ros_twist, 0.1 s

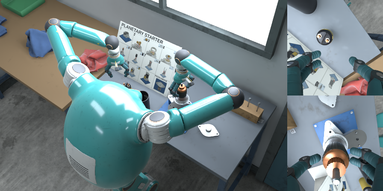R 392 -104 169, 0 0 -100, -96 26 0, 60, tips 0 -38 137, 12 38 139, -12 39 139. L 310 264 133, 1 0 -100, -71 70 0, 62, tips 0 40 146, 12 -39 147, -12 -39 147. Base. Camera -500 -706 1465, 45 44 -78, 63 -77 -8

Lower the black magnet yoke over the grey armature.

right_twist: {linear: {x: 0.000, y: 0.000, z: 0.050}, angular: {x: 0.00, y: 0.00, z: 0.00}}
right_gripper: {position: 0.060}
right_thumb: {thumb_x: 0.000, thumb_y: 0.000, thumb_z: 0.000}
right_index: {index_x: 0.000, index_y: 0.000, index_z: 0.000}
right_middle: {middle_x: 0.000, middle_y: 0.000, middle_z: 0.000}
left_twist: {linear: {x: 0.000, y: 0.000, z: 0.000}, angular: {x: 0.00, y: 0.00, z: 0.00}}
left_gripper: {position: 0.063}
left_thumb: {thumb_x: 0.000, thumb_y: 0.000, thumb_z: 0.000}
left_index: {index_x: 0.000, index_y: 0.000, index_z: 0.000}
left_middle: {middle_x: 0.000, middle_y: 0.000, middle_z: 0.000}
cmd_vel: {linear: {x: 0.000, y: 0.000}, angular: {z: 0.00}}
